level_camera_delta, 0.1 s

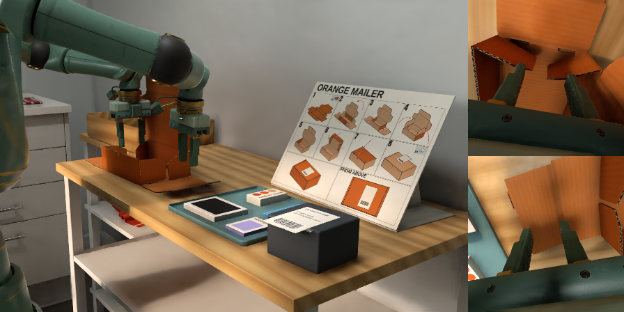R -114 292 1277, -5 100 6, -62 -8 78, 37. L -303 297 1528, 0 100 0, 80 0 59, 54. Base. Camera 375, 0 22 98, 100 0 0

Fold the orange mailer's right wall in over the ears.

R529503464497500498495 L500505500499500500500 B500500500
